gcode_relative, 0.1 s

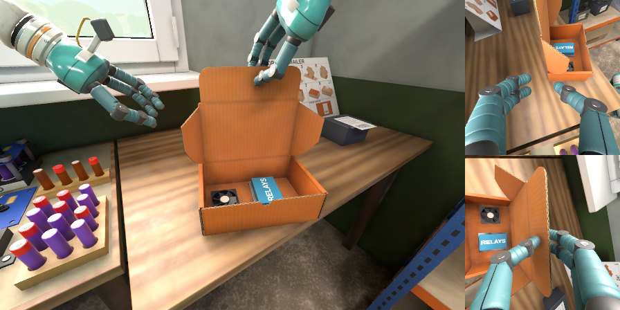R 572 -52 264, 44 41 -80, 84 13 53, 6, tips 0 -12 146, 12 12 147, -12 11 146. L 535 158 199, 24 -67 -70, -97 -16 -18, 36, tips 0 27 145, 12 -26 147, -12 -26 147. Base. Head 0 31. Camera 197 0 307, 86 0 -51, 0 -100 0

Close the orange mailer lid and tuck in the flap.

T1 G91 G1 X-1.4 Y-0.4 Z-1.0 A0.5 B-3.6 C0.0 S5.2
T1 M100 (middle) 0.0 -1.2 0.0
T2 G91 G1 X0.0 Y0.0 Z0.0 A0.0 B0.0 C0.0 S35.7
